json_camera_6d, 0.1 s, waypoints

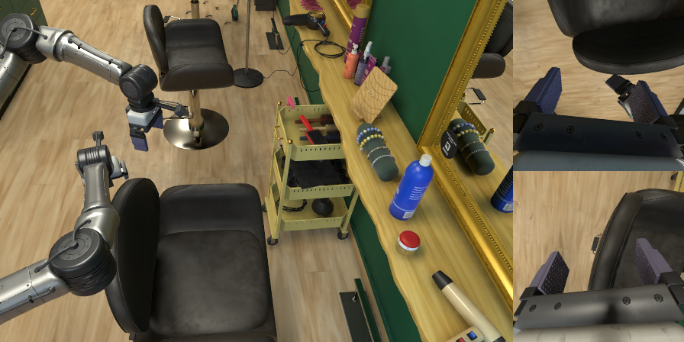R -447 21 1158, -19 27 94, 91 -30 27, 94. L -309 -104 1111, -5 70 71, -24 68 -69, 94. Base. Camera 1008, 5 -70 -71
{"right": {"position": [-0.447, 0.021, 1.158], "rotation": [-0.359, -0.913, 0.192, 0.914, -0.302, 0.269], "gripper": 0.094}, "left": {"position": [-0.309, -0.104, 1.111], "rotation": [0.971, 0.200, -0.134, -0.236, 0.684, -0.691], "gripper": 0.094}, "base": [0.000, 0.000, 0.000]}

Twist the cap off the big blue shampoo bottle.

{"right": {"position": [-0.457, -0.013, 1.160], "rotation": [-0.419, -0.908, 0.031, 0.879, -0.396, 0.265], "gripper": 0.094}, "left": {"position": [-0.303, -0.103, 1.109], "rotation": [0.918, 0.310, -0.246, -0.393, 0.641, -0.659], "gripper": 0.094}, "base": [-0.001, 0.000, 0.000]}
